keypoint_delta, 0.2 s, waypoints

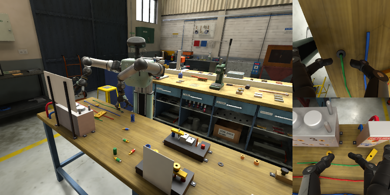R -612 459 1274, -31 82 -49, -85 -1 53, 35, tips 0 -27 145, 23 102 129, 0 26 146, -23 101 131. L -220 619 1326, 0 100 1, -79 1 -61, 40, tips 0 30 129, 23 -102 129, 0 -27 130, -23 -99 132. Base. Camera 655, 1 35 94, 100 -2 0

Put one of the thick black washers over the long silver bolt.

R500500500496500503504500498t500500500i500500500m500499500r500503497 L500507500497499498504499503t500500500i500500500m500501500r500497497 B500500500
